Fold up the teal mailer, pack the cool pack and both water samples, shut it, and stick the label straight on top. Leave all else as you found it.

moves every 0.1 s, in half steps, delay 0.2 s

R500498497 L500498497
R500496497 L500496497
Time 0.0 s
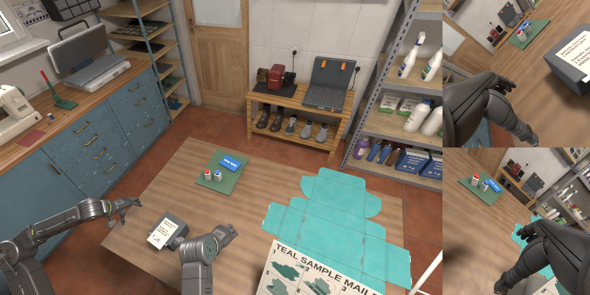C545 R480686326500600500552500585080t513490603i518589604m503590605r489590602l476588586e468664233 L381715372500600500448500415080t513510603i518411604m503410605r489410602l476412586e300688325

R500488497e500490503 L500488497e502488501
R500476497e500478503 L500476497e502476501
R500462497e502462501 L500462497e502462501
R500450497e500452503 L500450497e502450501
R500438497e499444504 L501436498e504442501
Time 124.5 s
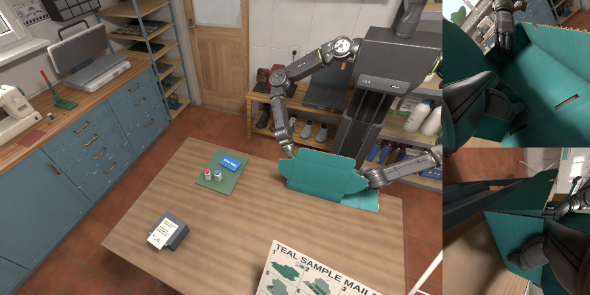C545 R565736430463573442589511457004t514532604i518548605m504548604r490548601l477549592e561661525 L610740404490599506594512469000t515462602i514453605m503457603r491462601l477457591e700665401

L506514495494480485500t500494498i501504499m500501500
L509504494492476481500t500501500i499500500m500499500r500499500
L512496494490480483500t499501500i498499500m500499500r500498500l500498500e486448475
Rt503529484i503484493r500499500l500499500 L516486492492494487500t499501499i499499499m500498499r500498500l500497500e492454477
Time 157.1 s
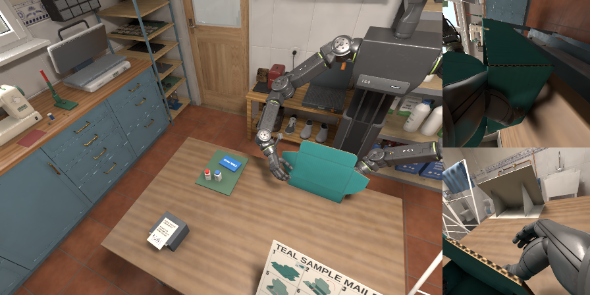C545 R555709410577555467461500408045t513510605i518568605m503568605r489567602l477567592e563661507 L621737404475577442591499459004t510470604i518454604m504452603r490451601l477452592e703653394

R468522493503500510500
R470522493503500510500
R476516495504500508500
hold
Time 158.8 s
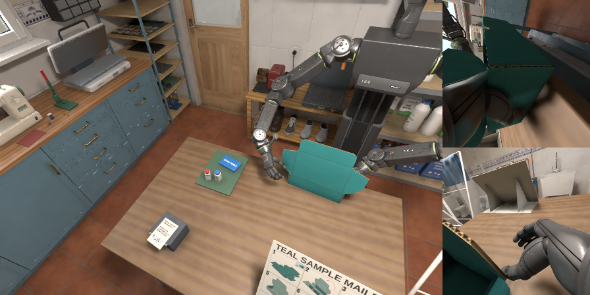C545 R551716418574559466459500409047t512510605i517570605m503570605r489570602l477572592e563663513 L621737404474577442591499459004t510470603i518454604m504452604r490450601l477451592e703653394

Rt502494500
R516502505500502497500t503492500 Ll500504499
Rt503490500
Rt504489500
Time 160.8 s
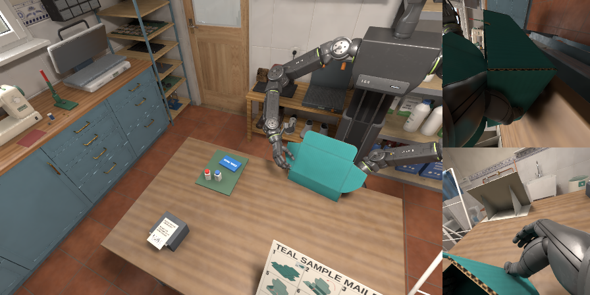C545 R562708426571551451443500418038t512517604i517568605m503568605r489569602l477571592e561659533 L620737405471577443590501456004t510468603i519453604m504450604r490447602l477447592e704653394

R507500498t503487500
Rt502488500
hold
Rt500490499
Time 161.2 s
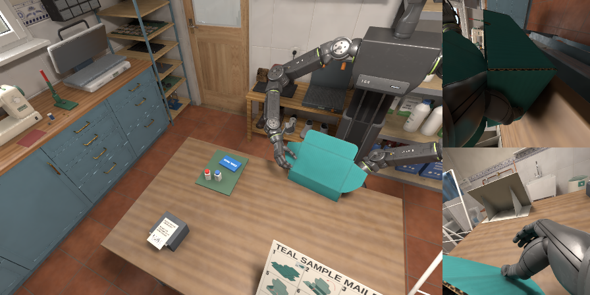C545 R562708426571551451443500418045t514511605i517569605m503569605r489569602l477571592e561659533 L620737405471577443590501456004t510468603i519453604m504450604r490447602l477447592e704653394

hold
R502500497t500490499i500501500m500501500r500501500l500501500
R490500477502492501500t499490499 Lt507472485i498514494m500507497l500505499
R473500452502482504500
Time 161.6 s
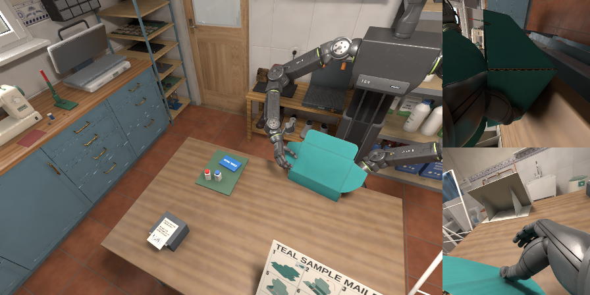C545 R563708425571551451443500418047t514508604i517569605m503569605r489569602l477571592e561659533 L620737405471577443590501456004t510468603i519453604m504450604r490447602l477447592e704653394

R459500431502474507500 L505514494
R449500421504470508500t497496500 L505510494
R445496423503474510500t497499500 L505508496497492498500
R442494431502480511500t498504500 L506508499498492499500
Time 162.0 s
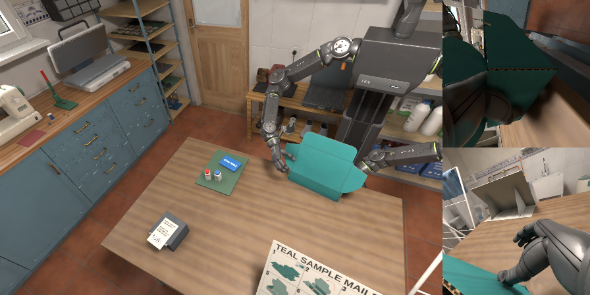C545 R558708419574552458451500413056t514501604i518569605m503569605r489570602l477572592e561661525 L620737404472577443590501457004t510468603i517452604m504450604r490448602l477448592e704653394

R438492446498490513500t500508500 L505508504497490500500
R437490460492498514500 L507508508497488500500
R452492477493502512500t501505501 L507508510497488500500
L508508513497488500500t505477489i500512495m500505498l500503499
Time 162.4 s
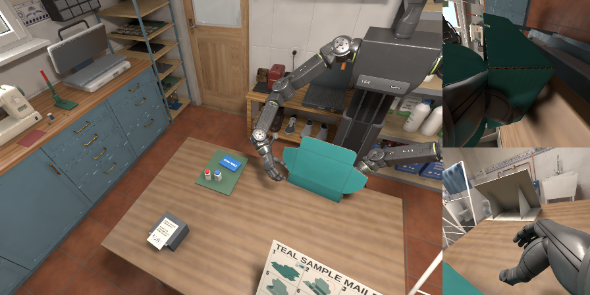C545 R549708409575556466460497408051t512505604i518569605m503569605r489570602l477572592e563661506 L621737404475577442592500460004t510468603i517453604m504450604r490448602l477449592e704653394

Rt500501500 L506504509496494502500t502491497i500504499m500502500r500501500l500501500
L502498504492502504500t500501500i500499500m500499500r500499500l500499500
L498490499492508504500r500498500l500498500
R502498501 L498478499493510502500t500501500i500498500m500498500r500497500l500498500
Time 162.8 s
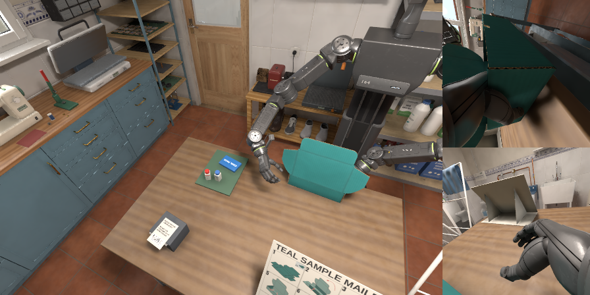C545 R544707407573558464460494409048t513509605i518569605m503569605r489570602l477572592e564660499 L621737405477577440593500464005t510469603i517452604m504450604r490448602l477448592e703654394

L501458506503508500500t500501500i500497500m500497500r500497500l500497500e499462484
L507440518512506497500t500505500i500494500m500494500r500495500l500494500e500440477
L507424528524504491500t502511501i500490501m500490501r500492500l500492500
L501420536532502487500t502504501i500496501m500497501r500499500l500497500
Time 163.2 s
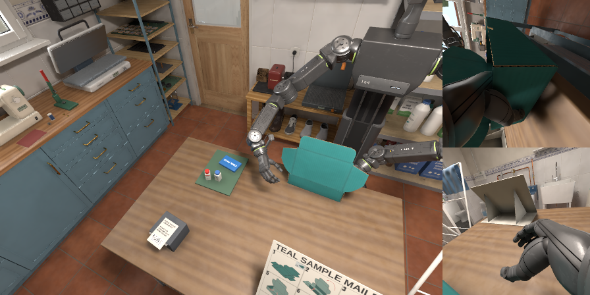C545 R543707407573559464460493409048t513509604i518569605m503569605r489570602l477572592e564660499 L621733405474576440592500460011t510472604i517449604m504447604r490445602l477446592e704653393

L480432540543498483500t502502501m499501501l500499500
L456452542550496480500t501499500m499503500
L430478540554494478500i501500500
L413500535555494477500t501499500
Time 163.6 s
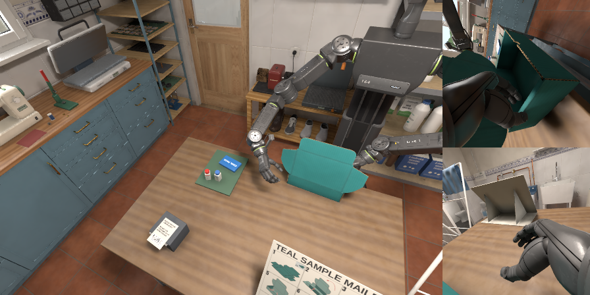C545 R543707407573559464460493409048t513509604i518569605m503569605r489570602l477572592e564660499 L620723411479586454591500459022t512479605i517444605m504443605r490443602l477441592e702640390

L413522529550494480500e376466542
L423540522543494483500e384486550
L438564513536496489500t506493499
L448586503528498493500t511483499
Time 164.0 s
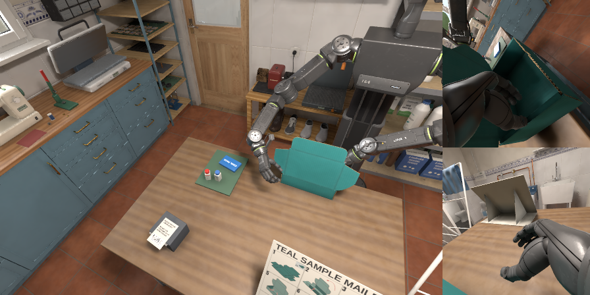C545 R544707407572559464460493409048t513509604i518569605m503569605r489570602l477572592e564660499 L609722417493598479593499462031t506488605i518444605m503444605r490443602l477441592e686630393

L503500492496500502500t516483501i500488500m500487500r500489500l500490500e516504492
L495502494502500504500t519479501
Lt520476500m500490500r500490500l500491499
Lt519474498
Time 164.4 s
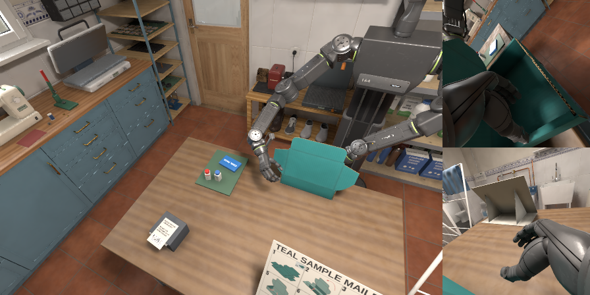C545 R544707408572559464460493409048t513509604i518569605m503569605r489570602l477572592e565660498 L605724419501599485593494465053t502503603i518437606m503437605r490438602l477435593e673625399

Lt516474497
L503508510505502506500t513477496
L502510507t511480497
hold
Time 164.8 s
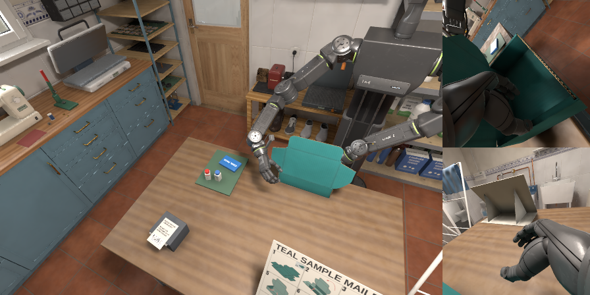C545 R543707407572559464460493409048t513509604i518569605m503569605r489570602l477572592e565660498 L604722418501599485593494465046t514490603i518432605m503431605r490431602l477429591e674623399

Lt505490499
Lt502494501
Lt501497501
R503498502 L503512502t499499502
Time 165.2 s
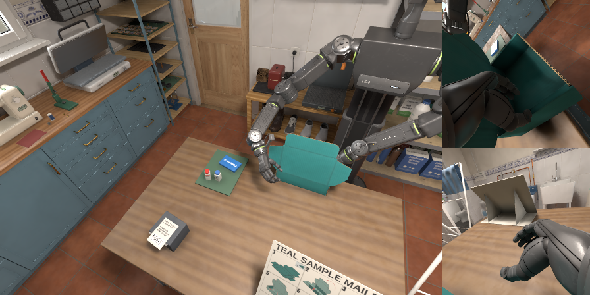C545 R544707407572559464460493409048t513509604i518569605m503569605r489570602l477572592e565660498 L604722418500599486593495464036t520480602i518432605m503431605r490431602l477429591e674624399

R504500501 L506514502t498501502 B500498500
R510500500 L511514498t497502502 B501496500
R515500496 L515514496t496504502 B502495500
R518500496 L519516494t496505501 B503493500
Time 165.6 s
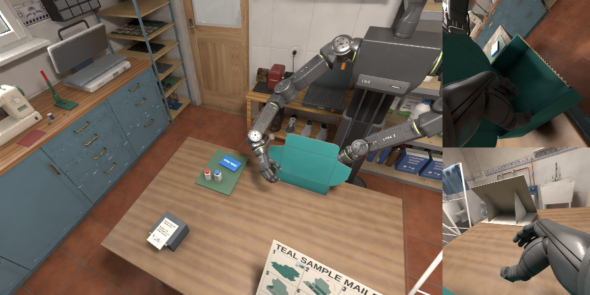C545 R543707407572559464460493409048t513509604i518569605m503569605r489570602l477572592e564660499 L604722419499599487593496464037t518481604i518432605m503431605r490431602l477429591e674624399

R523500492 L524516491t495505501 B503491500
R528500493 L531516488t494505501 B504490501
R530500493 L534516488 B504489501
R536500489 L541516486t493504500 B504487500
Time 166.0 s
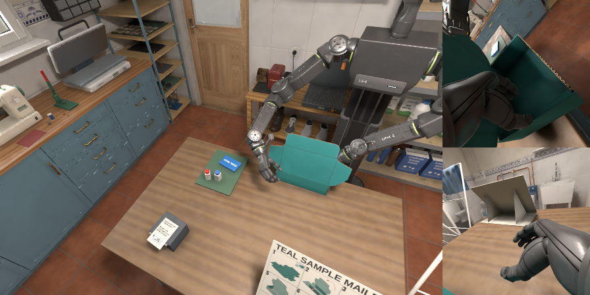C545 R543707407572559464460493409048t513509604i518569605m503569605r489570602l477572592e561661501 L603722419500599487593496464042t517486605i518432605m503431605r490431602l477429591e673624398

R538500489 L542516484t492501499 B504486500
R543500490 L544514485t492498499 B505485500
R544500491 L545510487t492495499 B506485500
R546500489 L546510485t493492500 B506484500
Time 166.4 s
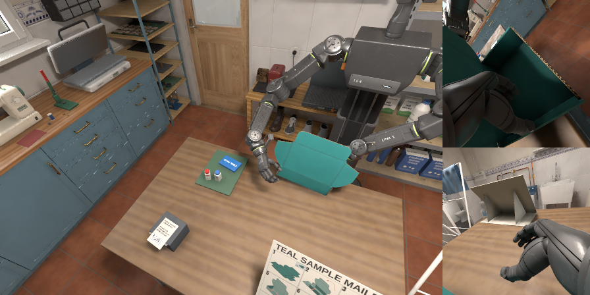C545 R543707407572559464460493409048t513509604i518569605m503569605r489570602l477572592e556662505 L603722419500599487593495465052t515496605i518432605m503431605r490431602l477429591e674625396

R546500489 L548510486t495492500 B505484500
R546498489 L549510485t496492500 B505484500
R547498491 L548510486t497491500 B505485500
R546498489 L548510486 B505485500
